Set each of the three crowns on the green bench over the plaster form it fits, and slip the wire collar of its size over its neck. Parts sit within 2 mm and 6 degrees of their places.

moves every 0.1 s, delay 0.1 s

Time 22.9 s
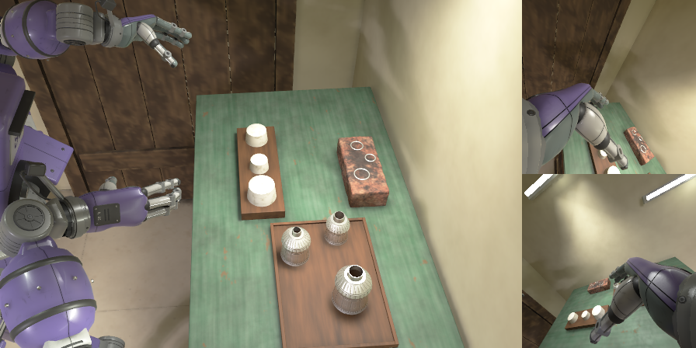C546 R444664403514549586599497485096t515488623i521606624m504606625r487607622e437674302 L452652492582556485486493401096t515512623i521394624m504394625r487393622e344655495

hold
R500497500 L500497500
R499491500e500494502 L499491500e502495504
R498482500500500499500e500487503 L498482500e503489506
R499475500e498481503 L498475500500500499500e503484506
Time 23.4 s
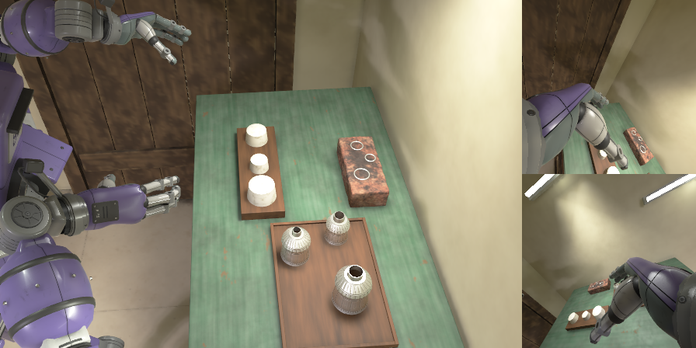C546 R444662403514549586599496485096t515488623i521606624m504606625r487607622e437673302 L452650492582556485486493401096t515512623i521394624m504394625r487393622e344654496

R500473500e497478502 L499472500e504481505
R500474500e497478501 L500474500e504480505
R499476500e496479501 L500477500e503480505
R500479500e496481500 L500480500e502481505
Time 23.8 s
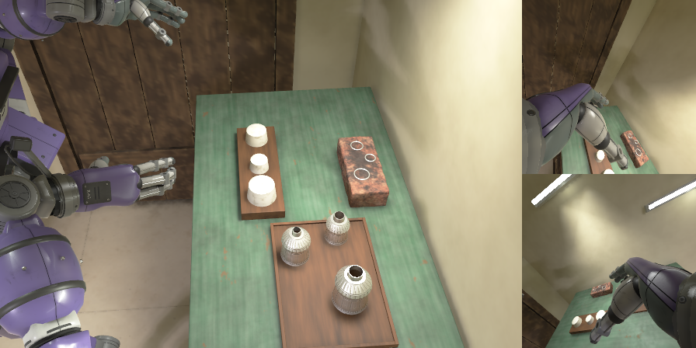C546 R444650403515549586599496485096t515488623i521606624m504606625r487607622e436664303 L451638492582555485486493401096t515512623i521394624m504394625r487393622e346647498

R500480500e495482499 L500480500e503481505
R501480500e495482498 L501480500e504481506
R502486500e495486497 L502485500e505483508
R502494500500500501500 L503494500500500501500e506490508
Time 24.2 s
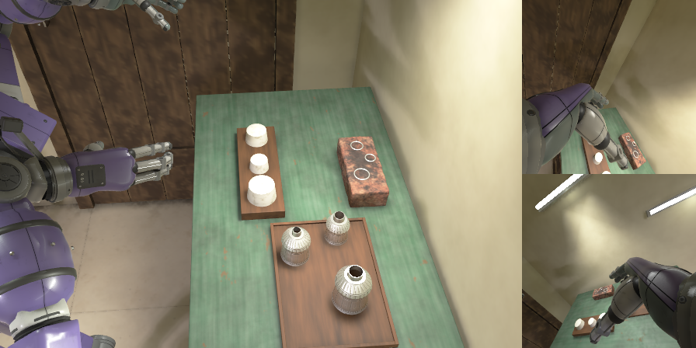C546 R444642403515549586599496485096t515488623i521606624m504606625r487607622e434656303 L451630492582555485486493401096t515512623i521394624m504394625r487393622e347639500

R502500500 Le505498505
hold
hold
L499498500
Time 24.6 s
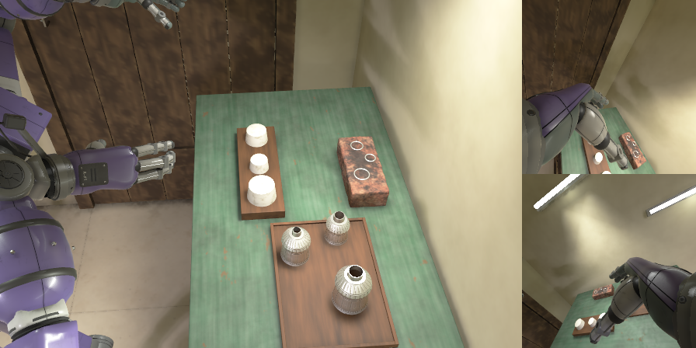C546 R444642403514549586599497485096t515488623i521606624m504606625r487607622e433655302 L452630492581556485486493401096t515512623i521394624m504394625r487393622e349636502

Lt500499500i500501500m500501500r500501500
L506503499500501500500r500505500
L513508498501503500500t500486503i500508502m500507500
R500500500 L523515497501505500500t500497501i500503501m500504500
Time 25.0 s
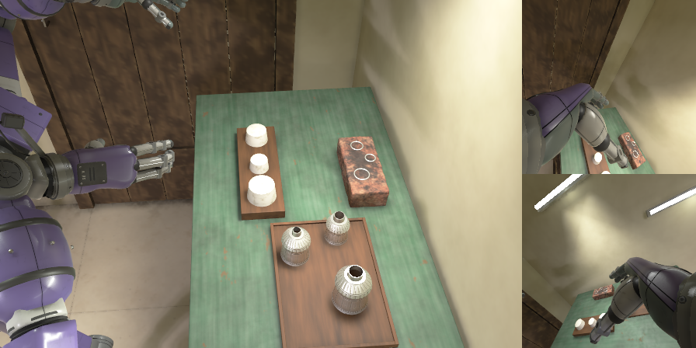C546 R444642403514549586599496485096t515488623i521606624m504606625r487607622e433655302 L453630492581556484485493401096t515510623i521396624m504395625r488397622e349636503

L533521496502507499500
L541527494502509499500
L546532492502510500500
L544534491502510500500
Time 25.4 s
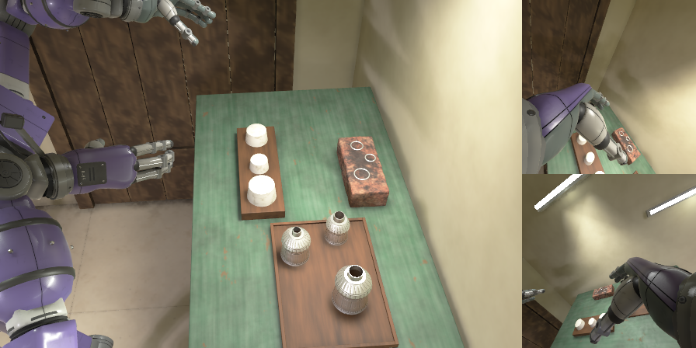C546 R444642403514549586599496485096t515488623i521606624m504606625r487607622e433655302 L468640489579556477474496403094t515507624i521399625m504399625r487398622e358639506

L542536490502510499500
L539539488502509499500
L537542486501508499500
L534545485501508499500
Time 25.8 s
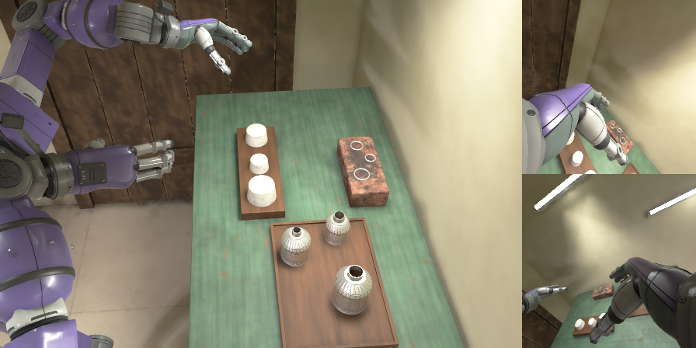C546 R444642403515549586599496485096t515488623i521606624m504606625r487607622e433655302 L485656485575557468461499408094t515508624i521399625m504399625r487398622e373648510

L531546484501508499500
L527546482501507499500
L524549480500507499500e527553493
L520548480500506499500e516537493
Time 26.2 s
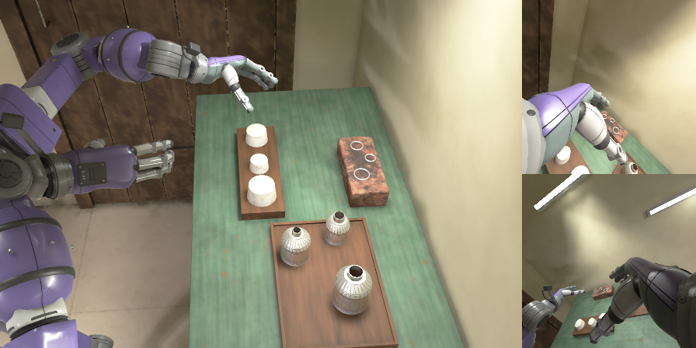C546 R444642403514549586599496485096t515488623i521606624m504606625r487607622e433655302 L497675477572557460451500413094t515508624i521399625m504399625r487398622e387669511

L517550478500506500500
L513551476500506500500
L511551476500506500500
L507552475500505500500
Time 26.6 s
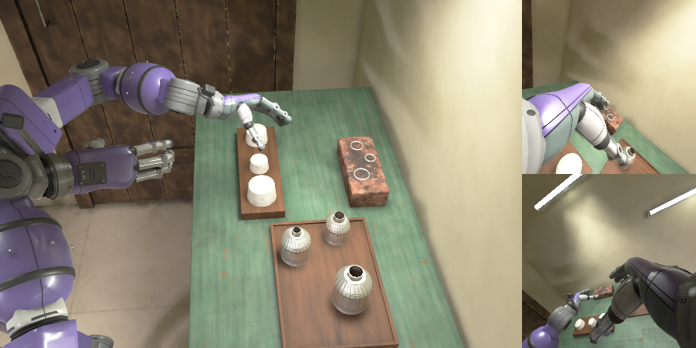C546 R444642403514549586599496485096t515488623i521606624m504606625r487607622e433655302 L504696468568557454444501417094t515508624i521399625m504399625r487398622e393685507

L504551474500505500500
L501549473500505500500e502529487
L498551471500505500500e500529485
L496547472500504500500e499529484
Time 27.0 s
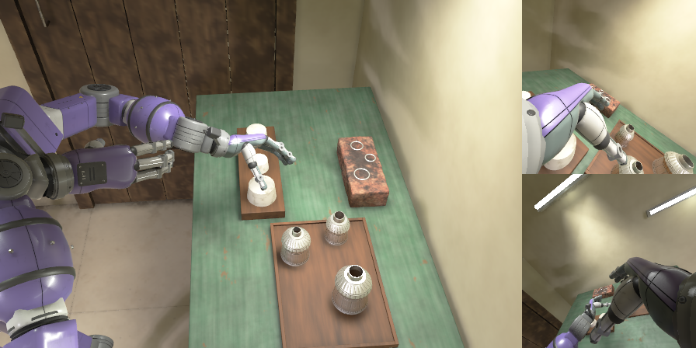C546 R444641403514549586599496485096t515488623i521606624m504606625r487607622e433655302 L505717457564557449437501422094t515508624i521399625m504399625r487398622e395699502

L496543475500503500500e498528484
L496535479500503500500
L497525485
L499514492500501500500
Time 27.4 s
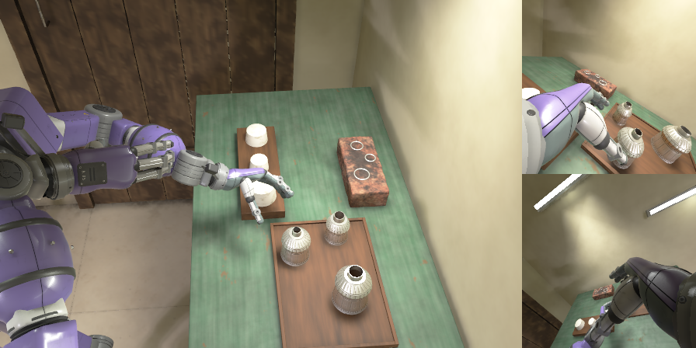C546 R444642403514549586599496485096t515488623i521606624m504606625r487607622e433655302 L504734447562557446434501425094t515508624i521399625m504399625r487398622e394710495

L499507496
L500502498
hold
L500500500
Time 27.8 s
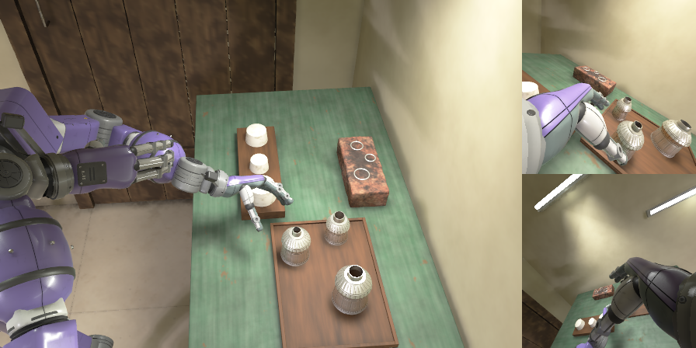C546 R444641403514549586599496485096t515488623i521606624m504606625r487607622e433655302 L503737445561557446433501426094t515508624i521399625m504399625r487398622e394713493

hold
Lt500499500i500501500m500501500r500501500
L504504497t500496501i500502501
L509510493500500501500t500499500i500501500
L515515488m500501500
L518518485
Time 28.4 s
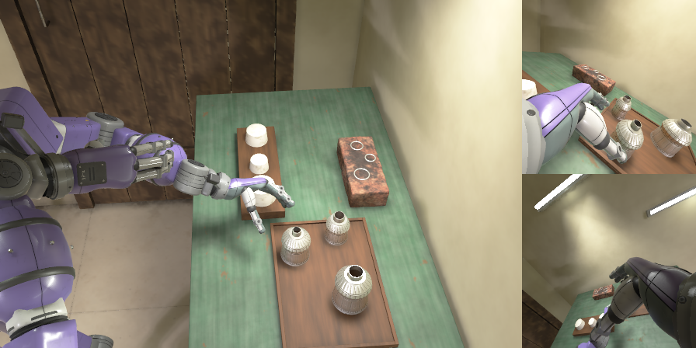C546 R444642403514549586599496485096t515488623i521606624m504606625r487607622e433655302 L505739444561558445433500426091t515505625i521400626m504399625r488399622e395715492

L519520484
L518518485
L516515486
L513513488e511507484
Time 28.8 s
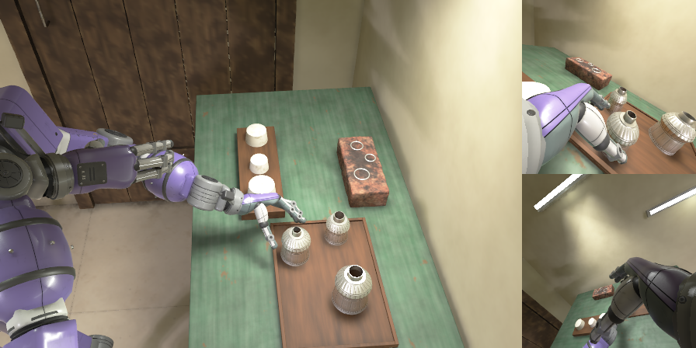C546 R444642403514549586599496485096t515488623i521606624m504606625r487607622e433655302 L513746437561558445433500426089t515506624i521404627m504400625r488399622e401721482

L509509491e508503490
L504505496
hold
L500500500499500500500
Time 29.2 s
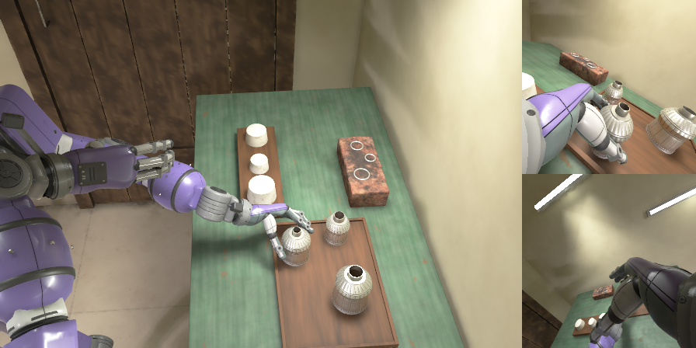C546 R444642403514549586599496485096t515488623i521606624m504606625r487607622e433654302 L517750434561558445433500426089t515506624i521404627m504400625r488399622e405723478

hold
hold
Lt500499500i500494498m500501500r500501500
Lt500493500i500498498m500507500r500507500
Lt500488500i500504498m500512500r500512500
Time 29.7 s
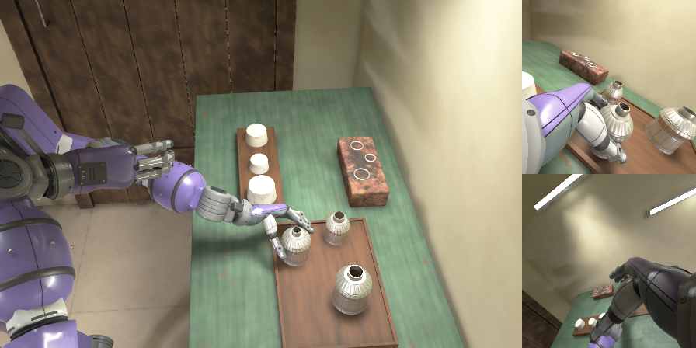C546 R444642403514549586599496485096t515488623i521606624m504606625r487607622e433655302 L517750434561557445433500426088t515505624i521404627m504401625r488400622e405723478

Lt500489500m500512500r500512500
Lt500489500i500504498m500512500r500512500
Lt500498500i500506499m500512500r500512500
Lt500503500i500511500m500506500r500506500
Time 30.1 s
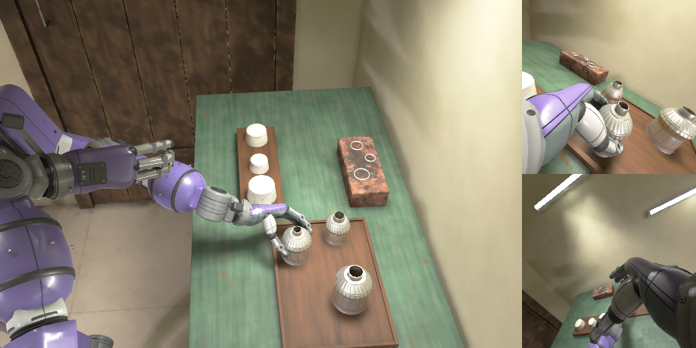C546 R444642403514549586599496485096t515488623i521606624m504606625r487607622e433655302 L517750434561557445433500426064t515492625i521409625m504416625r488416622e405723478

Li500512500m500499500r500505500
Lt500497500i500499500m500500499r500501500
Lt500489500i500499500m500503499
Lt500483499i500503500m500506499
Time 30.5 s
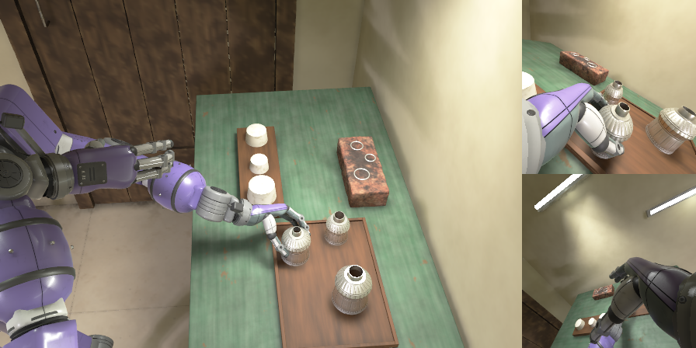C546 R444642403514549586599496485096t515488623i521606624m504606625r487607622e433655302 L517750434561557445433500426061t515494625i521417625m504418625r488421622e405723478

Lt501482499i500507500r500503500
Lt500482498i500508499m500509499
L500495500t500482498i500508499m500510499
L500487501500499500500r500504499
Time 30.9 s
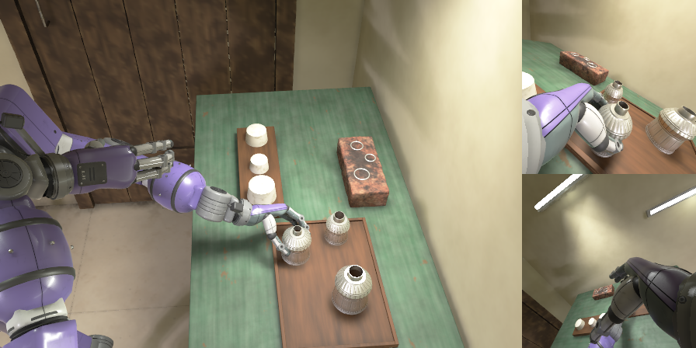C546 R444642403514549586599496485096t515488623i521606624m504606625r487607622e433655302 L517750434561557445433500426057t516491624i521419625m504419625r487421622e405723478

L499477506500497500500
L496471512500494500500
L493470522500490500500
L491472531501485500500e495493512
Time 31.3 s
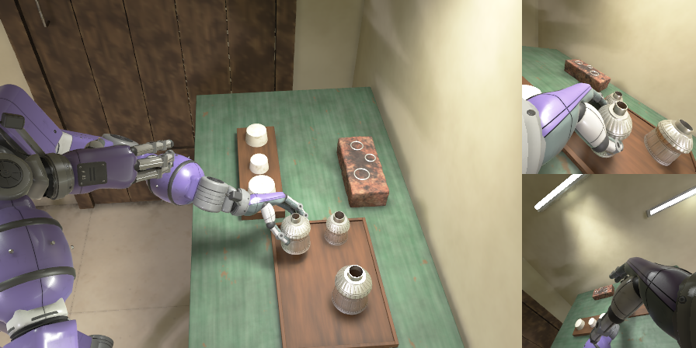C546 R444641403514549586599496486096t515488623i521606624m504606625r487607622e433655302 L516741437564557449438500422057t516491624i521419625m504419625r487422621e405721480

L489474538501483500500
L489477541500482500500
L488480545500482500500
L488485547500483500500e491492514
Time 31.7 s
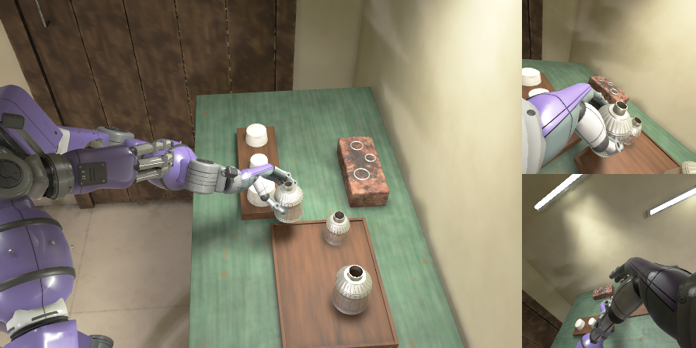C546 R444641403514549586599496486096t515488623i521606624m504606625r487607622e433655302 L511730454574558466459500409057t516491624i521419625m504419625r487422621e402718484

L487489550500484500500e488489516
L487495550500486500500e486489516
L487497550500487500500e484489516
L487500550500488500500e485490515
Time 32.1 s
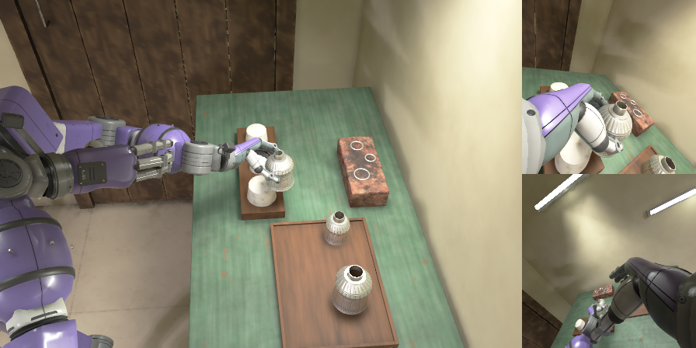C546 R444641403514549586599496486096t515488623i521606624m504606625r487607622e433654302 L506727475580558483479500402057t516491624i521419625m504419625r487422621e397714491

L488500551501489500500t499481498e484488515
L488501550501490500500e484487514
L487502551500491500500e484486514
L487504550500492500500e484486514
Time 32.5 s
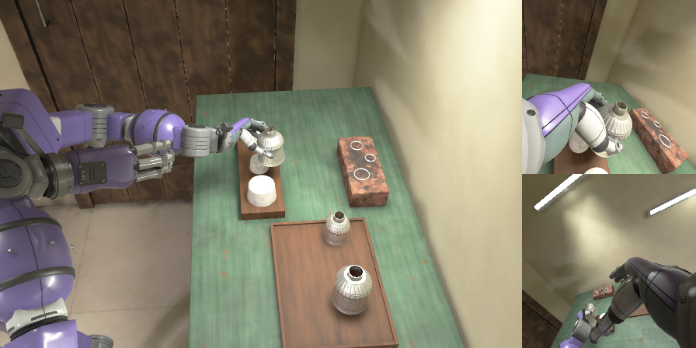C546 R444641403514549586599496486096t515488623i521606624m504606625r487607622e433654302 L501727497582557496495500400057t515491624i521419625m504419626r487422621e390709497

L487505552500493500500e484485513
L487505552500494500500e484485512
L488506548500496500500e486486510
L489507544500497500500e488488508
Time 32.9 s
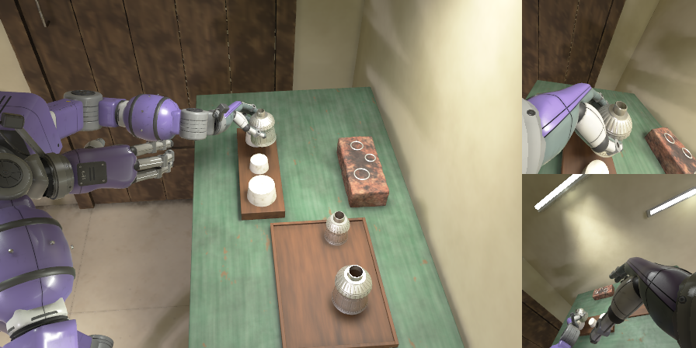C546 R444642403514549586599496486096t515488623i521606624m504606625r487607622e433655302 L495729519582558503504500400057t515491624i521419625m504419626r487422621e384703502

L491505534e491491505
L493505525e494493504
L496503515e497497502
L498501508
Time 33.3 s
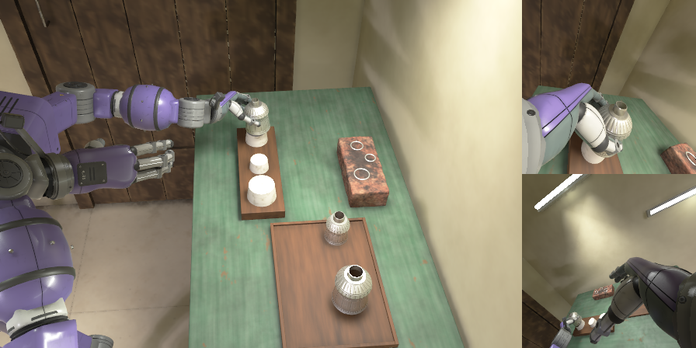C546 R444642403514549586599496485096t515488623i521606624m504606625r487607622e433655302 L492732532582557504505500400057t515491624i521419625m504419626r487422621e379699505

L499500503
L499500501
hold
hold
L501502499501500503500
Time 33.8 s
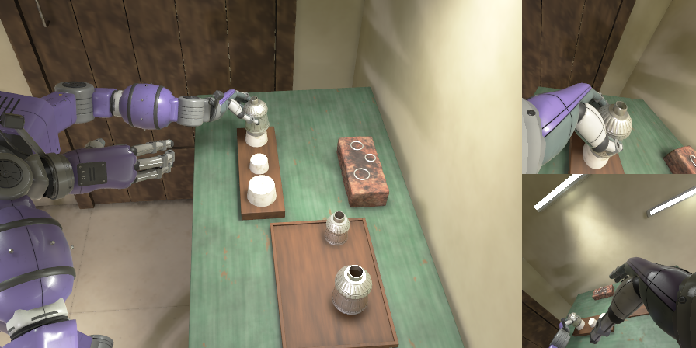C546 R444642403514549586599496485096t515488623i521606624m504606625r487607622e433655302 L491732533582557504505500400057t515491624i521419625m504419626r487422621e379699505

L501504498501500505500
L501507498500500505500
L500511498500500505500
L500516499
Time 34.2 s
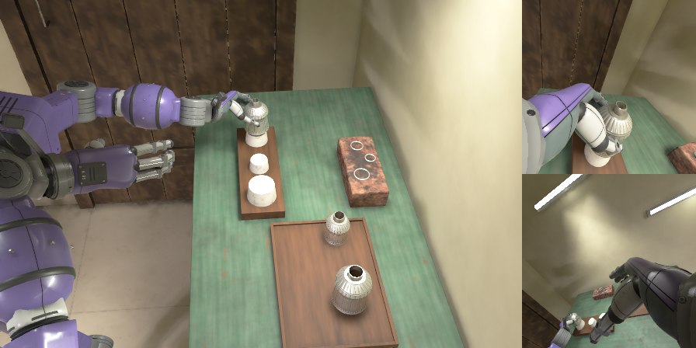C546 R444642403514549586599496485096t515488623i521606624m504606625r487607622e433655302 L492734533579562505505501400057t515491624i521419625m504419626r487422621e380698505

L500519499
L500519500e501509495
L500516500e501507496
L500512501e501507496
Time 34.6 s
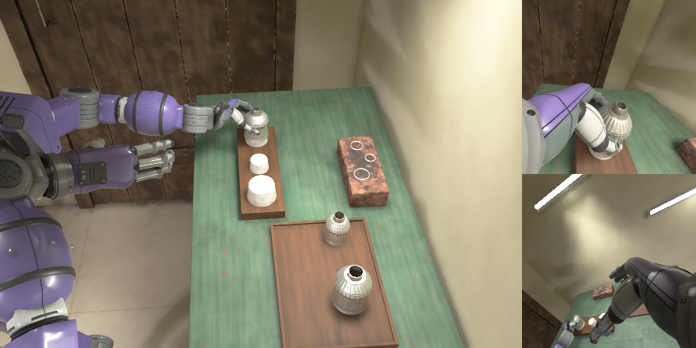C546 R444641403514549586599496485096t515488623i521606624m504606625r487607622e433655302 L491742532577564505505501400057t515491624i521419625m504419626r487422621e382702503

L499512499e501507496
L499506500t498481498m501510497r501502500e501504498
L500502500e500501500
hold
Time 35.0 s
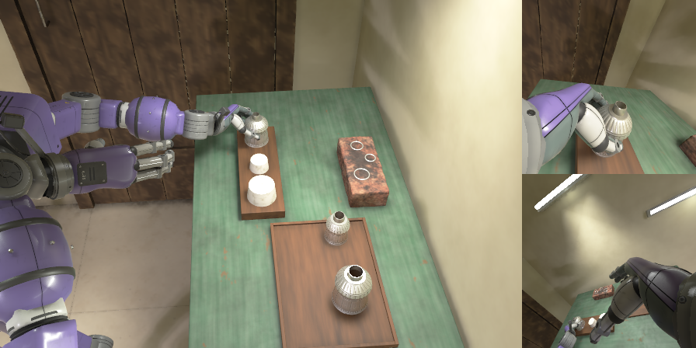C546 R444641403514549586599496485096t515488623i521606624m504606625r487607622e433654302 L491745533577564505505501400057t515491624i521419625m504419625r487422621e382704502

hold
L500501500500501500500t498486499i500505500m500507499r500502500
L500501501500502500500t499495500i500502500m500503500r500501500
L500501501500502500500t500501500i500499500m500499500r500499500
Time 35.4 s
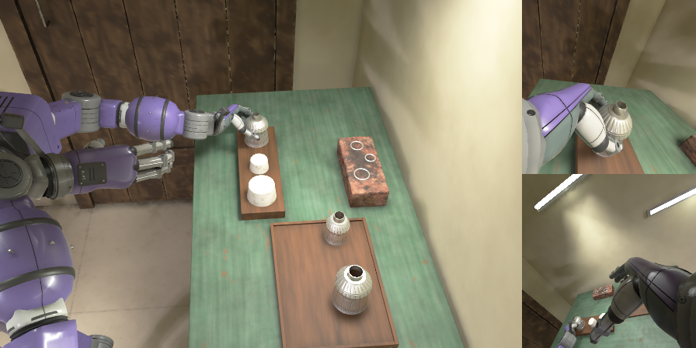C546 R444641403514549586599496485096t515488623i521606624m504606625r487607622e433655302 L491746533577564504505501400057t515491624i521419625m504419625r488422621e382704502

L500501501501502500500t500501500i500499500m500499500r500498500
L499501500500502500500t499501500i500498500m500498500r500497500
L497500500t499502500i500497500m500498500r500497500
L491498500t499505500i500493500m500493500r500493500
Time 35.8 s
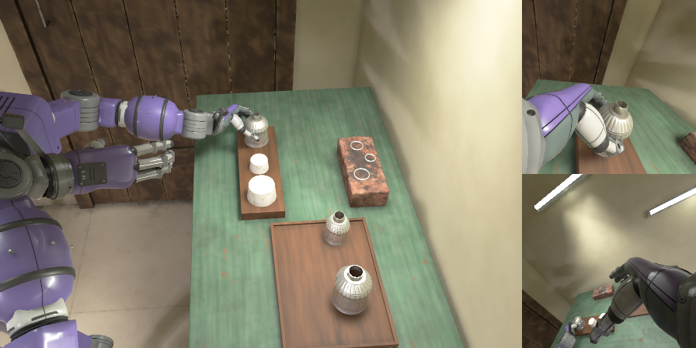C546 R444642403514549586599496485096t515488623i521606624m504606625r487607622e433655302 L491746533577564502502501400061t516494624i521418625m504418625r488420621e381703503

L485498500t499510500i500488500m500488500r500486500
L481495500t500513500i500486500m500485500r500485500
L479490500t500513498i500485499m500484500r500482500
L479481498i500490499m500488500r500490500e480480509
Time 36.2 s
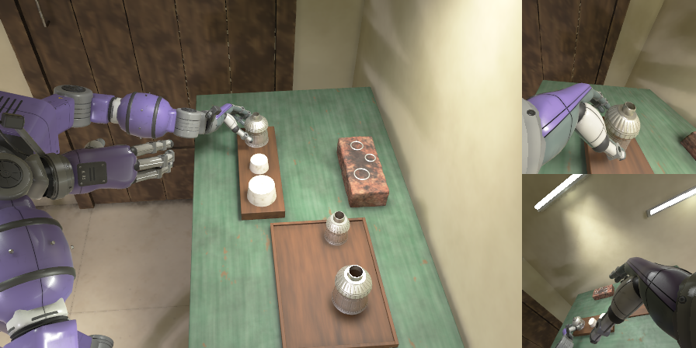C546 R444642403514549586599496486096t515488623i521606624m504606625r487607622e433655302 L486745533577564502502501400084t515505625i521405626m504405625r488406622e376701505

L482472495t500503499i500495499m500494500r500493500e481479508
L493462488r500497500e490481507
L504458479500501500500e501484506
L514465468500503500500r500499500e512483506
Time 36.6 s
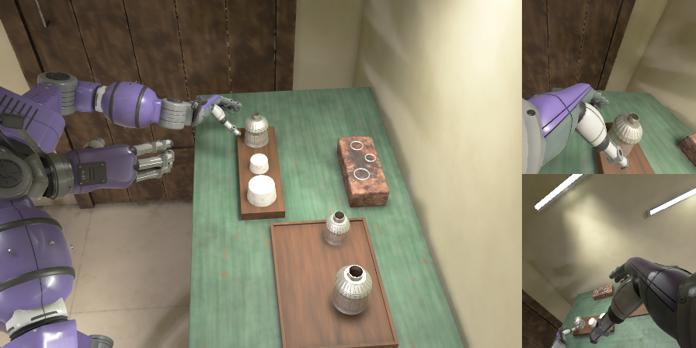C546 R444641403514549586599496486096t515488623i521606624m504606625r487607622e433655302 L479734530577563502502501400096t515512623i521395624m504394626r488394622e368693508

L519478460500504500500
L521491456500505499500e525486503
L521497455500506499500e526500498
L521500454499506499500e524516493
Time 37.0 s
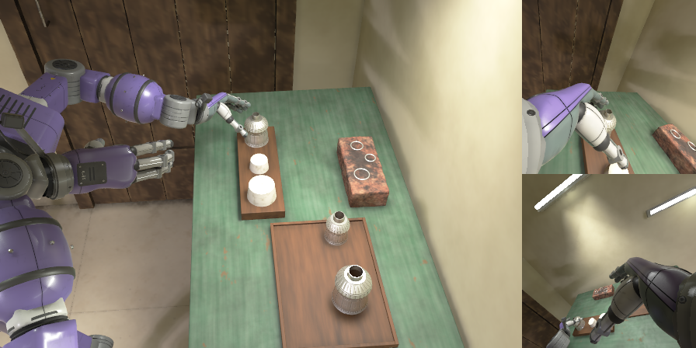C546 R444641403514549586599496485096t515488623i521606624m504606625r487607622e433655302 L486724515578563498497501400096t515512623i521395625m504394626r488393622e376686510

L522501453499506499500
L523500451499507499500
L523500449499508499500
L523500449499507499500
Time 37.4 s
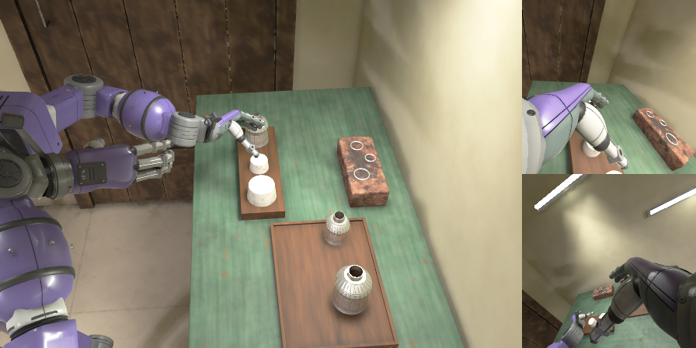C546 R444642403514549586599496485096t515488623i521606624m504606625r487607622e433655302 L495724495578562491488500401096t515512623i521395625m504394626r488393622e386697505

L523500450500507498500e528527475
L523501452500507498500e528521476
L522502453499507498500e527519474
L522504451499508499500e525518473
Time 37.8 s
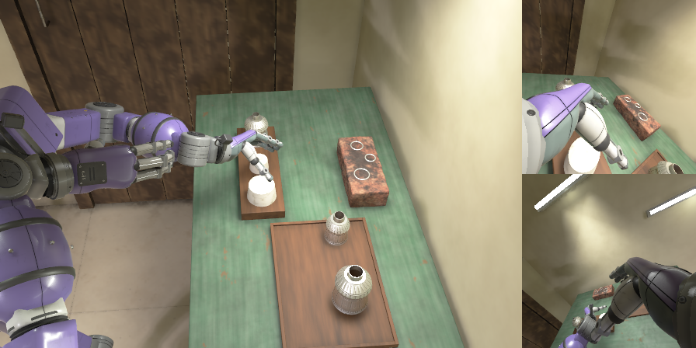C546 R444641403514549586599496485096t515488623i521606624m504606625r487607622e433654302 L505724474578561483478500402096t515512623i521395625m504394626r488393622e398709495

L522504451499509498500e523514473
L522507453499510498500e521512474
L523509453499511498500e520511474
L523510453499511498500e519510474
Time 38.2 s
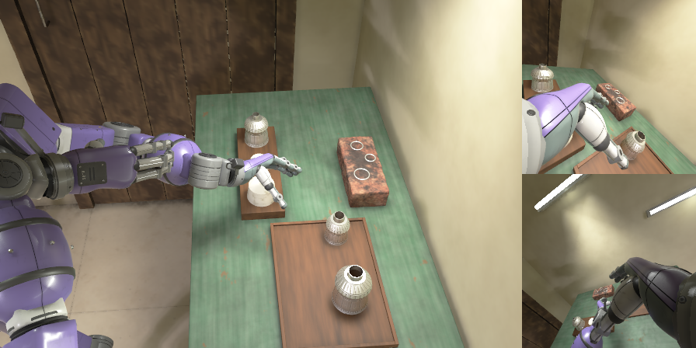C546 R444641403514549586599496485096t515488623i521606624m504606625r487607622e433654302 L514726453576559473466500406096t515512623i521395625m504394626r488393622e409715483

L522511453499512498500e517508475
L521514454498513498500e515506476
L521516455498514498500e514504477
L520517459499514497500e513503479
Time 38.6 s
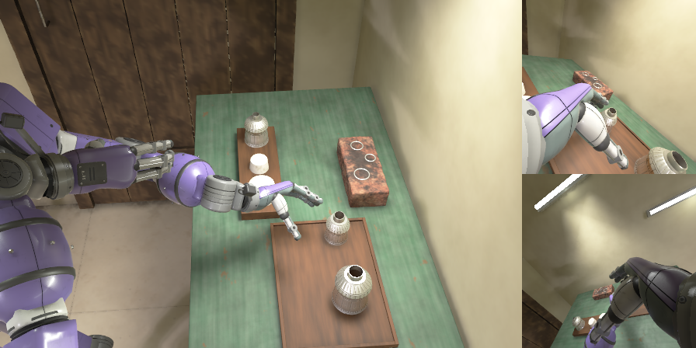C546 R444641403514549586599496485096t515488623i521606624m504606625r487607622e433654302 L524730433572556459451500413096t515512623i521395625m504394626r488393622e416719473

L518516463499513497500e512502481
L513513473499510498500
L509509481499507499500
L505506490
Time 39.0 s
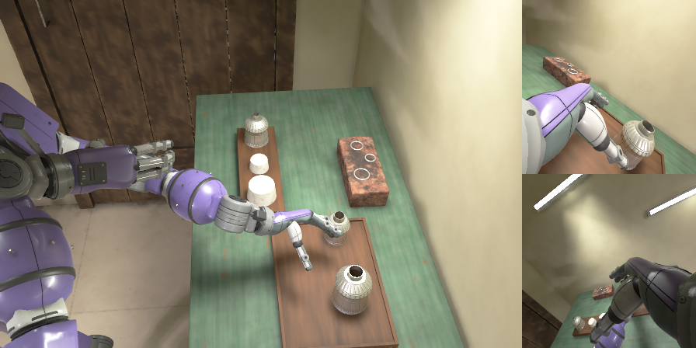C546 R444642403514549586599496485096t515488623i521606624m504606625r487607622e433655302 L531736417565553446436501423096t515512623i521395625m504394626r488393622e421720465

L502503496499501500500
L501501500
hold
hold
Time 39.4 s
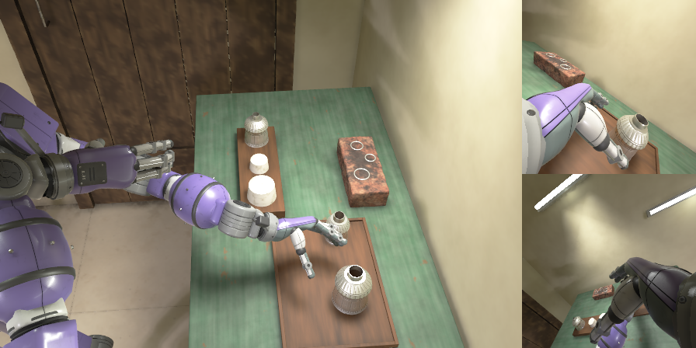C546 R444641403514549586599496485096t515488623i521606624m504606625r487607622e433655302 L533738414563553443433500426096t515512623i521395625m504394626r488393622e422720463

hold
L500500500
hold
L504504496
L510508492
L516512487
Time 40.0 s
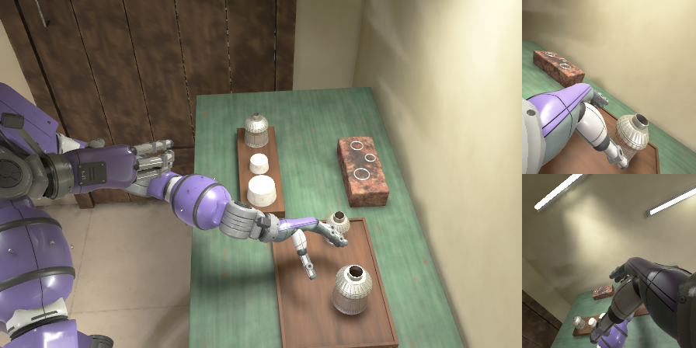C546 R444641403514549586599496485096t515488623i521606624m504606625r487607622e433655302 L534739413563553443433500425096t515512623i521395625m504394626r488393622e423720462

L519514485
L519516484
L518515485
L515513487
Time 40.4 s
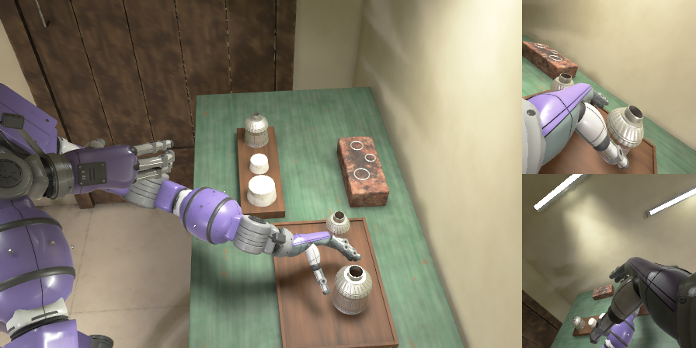C546 R444642403514549586599496485096t515488623i521606624m504606625r487607622e433655302 L541745407563553443433500426096t515512623i521395625m504394626r488393622e427719452

L513511488
L509507492
L504503496
L501501499
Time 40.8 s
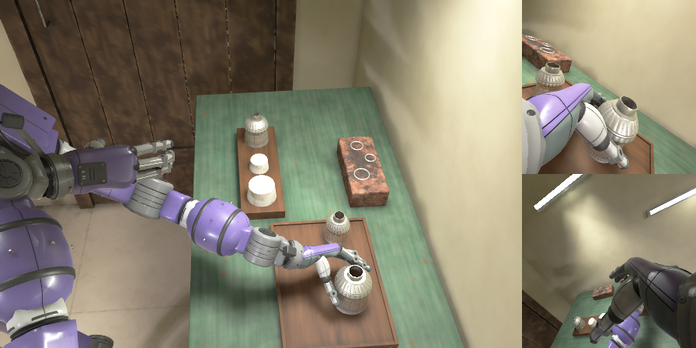C546 R444642403514549586599496485096t515488623i521606624m504606625r487607622e433655302 L546749403563553443433500426096t515512623i521395625m504394626r488393622e431717443

hold
L500500500
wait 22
Lt500491502i500505501m500504500r500505500
Lt500485502i500510501m500510500r500510500
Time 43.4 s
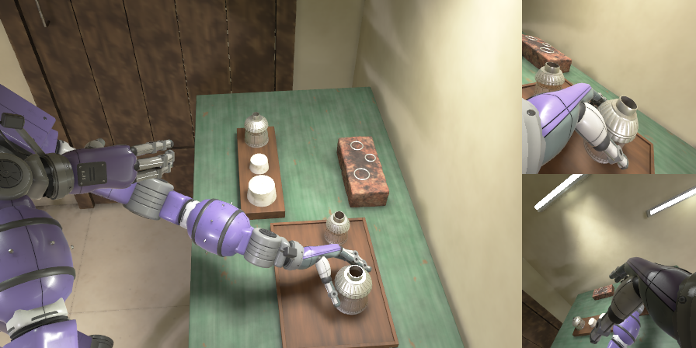C546 R444642403514549586599496485096t515488623i521606624m504606625r487607622e433655302 L546749403563553443433500425096t515512623i521396625m504394626r488393622e432717442

Lt500485501i500510500m500511500r500512500
Lt500490500i500507499m500511500r500511500
Lt500504499i500508499m500512500r500512500
Li500511500m500512500r500512500
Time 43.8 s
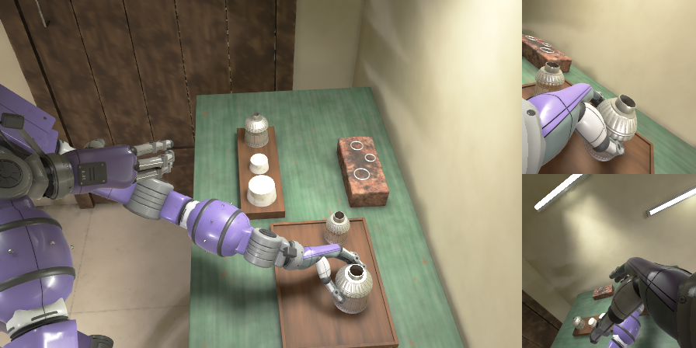C546 R444642403514549586599496485096t515488623i521606624m504606625r487607622e433655302 L546749402563553443433500425072t515496625i521409626m504408626r488408622e432717442

Lt500496500i500499500m500499500r500503500
Lt500485500i500499500m500497499
Lt500478500i500502501m500499500
Lt501481499i500507500r500503500
